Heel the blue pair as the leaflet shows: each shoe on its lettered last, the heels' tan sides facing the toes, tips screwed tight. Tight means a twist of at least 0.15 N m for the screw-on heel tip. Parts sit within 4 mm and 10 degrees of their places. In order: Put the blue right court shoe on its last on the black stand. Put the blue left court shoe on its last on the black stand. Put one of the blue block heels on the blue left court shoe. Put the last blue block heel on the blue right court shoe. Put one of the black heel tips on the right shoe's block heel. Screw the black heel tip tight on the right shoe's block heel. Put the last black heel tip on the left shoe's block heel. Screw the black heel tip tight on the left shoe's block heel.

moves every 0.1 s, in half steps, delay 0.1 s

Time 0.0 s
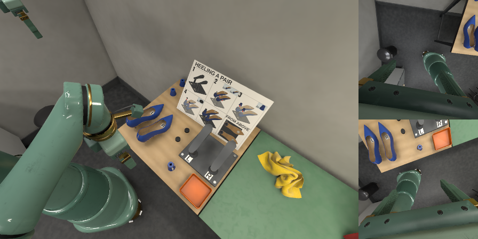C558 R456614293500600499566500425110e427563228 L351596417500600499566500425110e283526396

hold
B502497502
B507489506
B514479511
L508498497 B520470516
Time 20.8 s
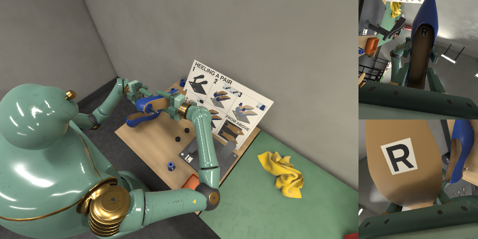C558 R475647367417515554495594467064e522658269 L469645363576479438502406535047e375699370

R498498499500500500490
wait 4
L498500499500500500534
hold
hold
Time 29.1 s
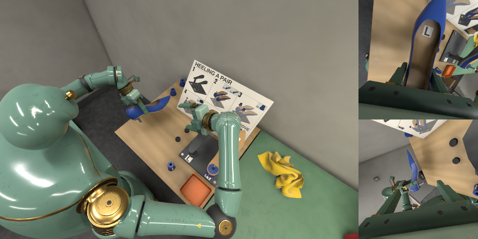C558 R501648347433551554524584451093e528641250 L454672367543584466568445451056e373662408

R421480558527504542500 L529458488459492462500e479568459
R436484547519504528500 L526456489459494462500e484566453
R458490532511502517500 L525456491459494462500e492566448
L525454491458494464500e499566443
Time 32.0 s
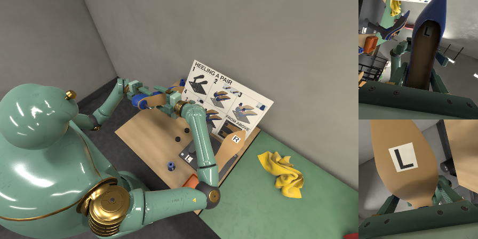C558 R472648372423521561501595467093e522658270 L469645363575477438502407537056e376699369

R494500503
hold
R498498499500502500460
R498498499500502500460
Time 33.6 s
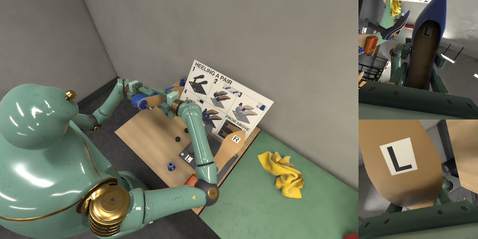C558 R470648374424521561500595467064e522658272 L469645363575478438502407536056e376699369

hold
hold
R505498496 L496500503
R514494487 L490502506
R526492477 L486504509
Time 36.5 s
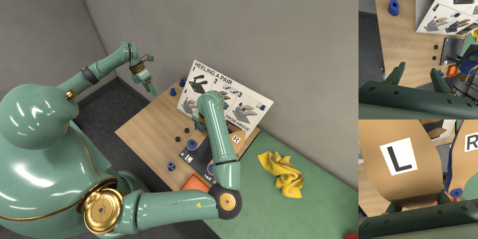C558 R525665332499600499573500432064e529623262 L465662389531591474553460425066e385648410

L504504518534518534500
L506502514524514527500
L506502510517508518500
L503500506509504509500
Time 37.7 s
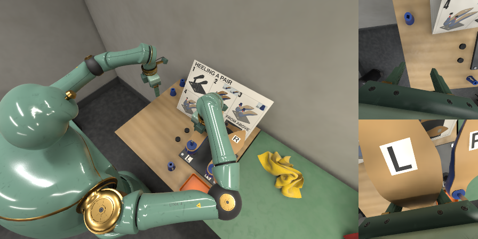C558 R525668332499600499573500432064e529625261 L467663394501600500546499411066e399631407

R498544499
R498540499
R498530499
R498520499
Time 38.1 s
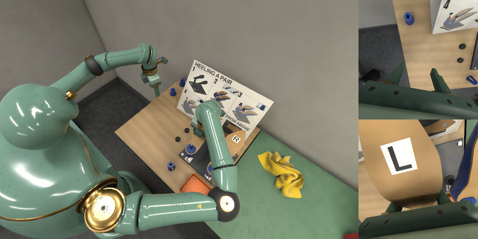C558 R524678332499600499573500432064e529631261 L467663394501600500546499411066e399631407

R498514499
R500510500
R500506500
R498500499
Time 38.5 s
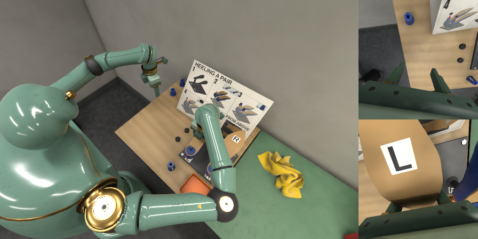C558 R524682332499600499573500432064e529633260 L467663394501600500546499411066e399631407

hold
hold
R498500499500500500529 L499476497
R498496499 L499456497e500450500
R500476500 L500464500
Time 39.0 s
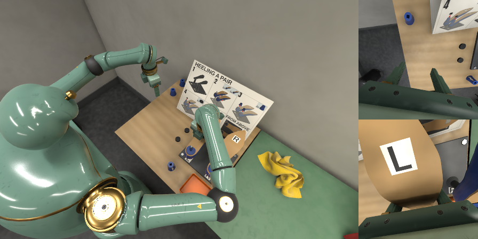C558 R524682332499600499573500432064e529633260 L467662394501600500546499411066e399630407

R499450497
R493428492 L498498499
R483420482
R470440468
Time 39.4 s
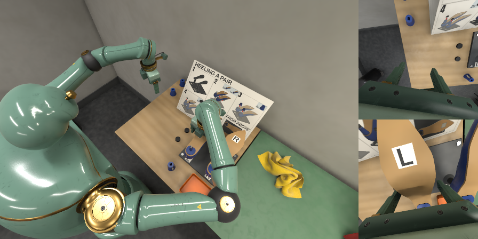C558 R524673331499600500573500432093e529628260 L467657394500600500546499411066e399624407

R462468457 L498498499
R472490467
hold
hold
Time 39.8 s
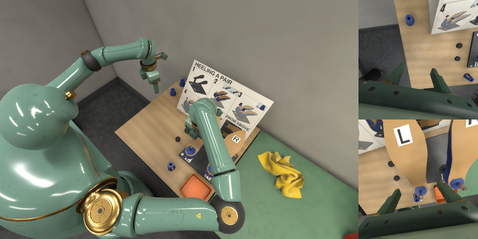C558 R518665325499600500573500432093e529622254 L467657394501600500546499411066e399624407

hold
hold
B502498497
B505494493
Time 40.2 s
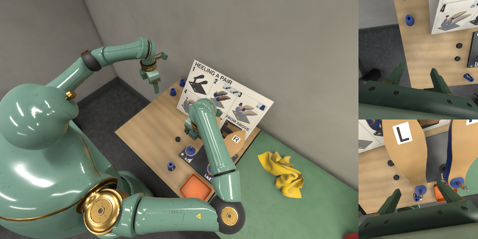C558 R518665324499600499573501432093e529622254 L467657394501600500546499411066e399624407

B508490487
B511486482
B514483478
B516480474
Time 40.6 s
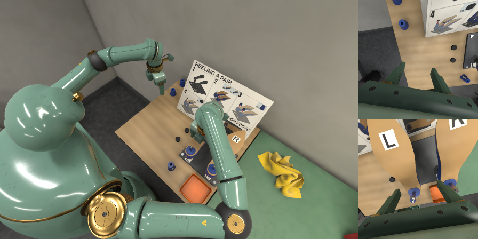C558 R524665320499600499570500429093e533622249 L476657391501600500543499410066e408624406

B518477471
B519475469
B520474467
B521474467
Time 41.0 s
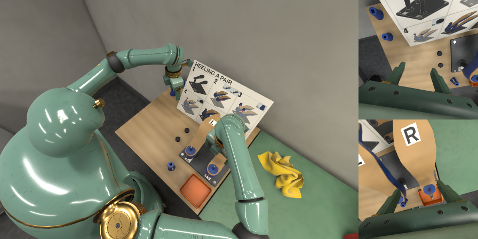C558 R539665307499600500564500423093e542622236 L497657382501600500536499407066e431624403

B520475468
B519476470
B517479473
B515481476
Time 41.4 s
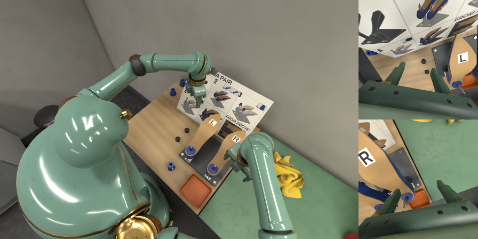C558 R553665293499600500558501418093e551622221 L517657372500600500528499404066e456624397

B512484480
B509488485
L496498501500500500500 B506493490
L498498502 B503497495
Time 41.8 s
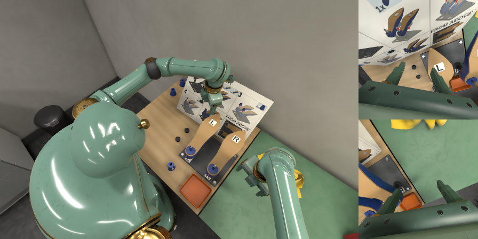C558 R564665281499600500552501414093e555622210 L534657361500600500521500402066e472624392

hold
hold
hold
hold
R516498481500500500485 L479494522500500500503
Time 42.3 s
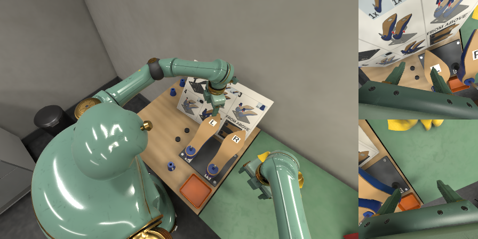C558 R565665279499600500551501414093e556622209 L536657360500600500520500402066e474624391

R535494460500500498473 L460488545500498500497
R551492443 L442482563500496500500
R559492435 L433480576500494500500
R554494438 L427478583500492500500
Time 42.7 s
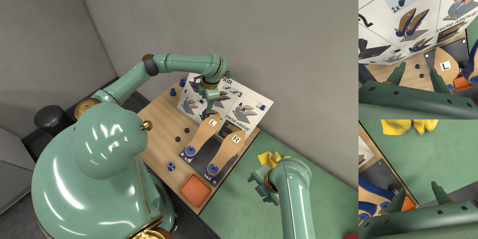C558 R570664274499600500551500414066e554623204 L530656366500600500521500402063e466623398

R543494452 L427478583500490502497
R524496472 L425478582500488502500e412468537
L425478582500488502500
L425478584502488502500
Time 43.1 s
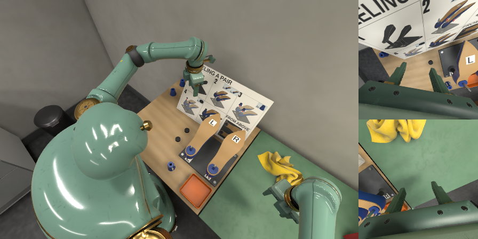C558 R581663262499600500551501414066e551624198 L514651386501600499528499404060e448619408

L427482585502490502496e421482518
R500500500 L435488586500490502500
L440498591500488502500
L449516595502488502500
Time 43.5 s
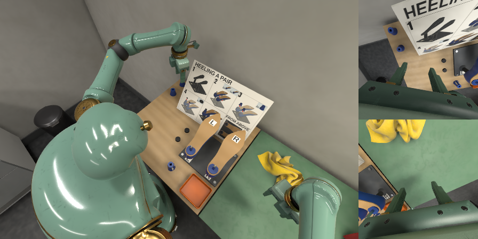C558 R581663262499600500551500414066e551624198 L499647404500600499535500407056e430615412

L464534594502490500500
L485552589502490500500
L505568581502488500500
L522580570502488500500
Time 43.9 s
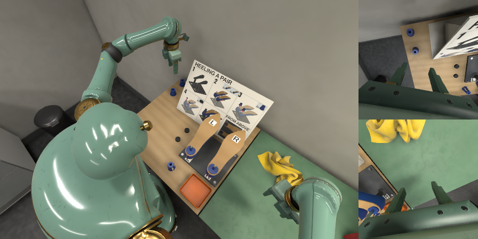C558 R581663262500600500551500414066e551624198 L491654424500600499543500410056e423621414

L533586558502490500500
L541588550502492500500
L543588546502494500500
L541578539502494498500
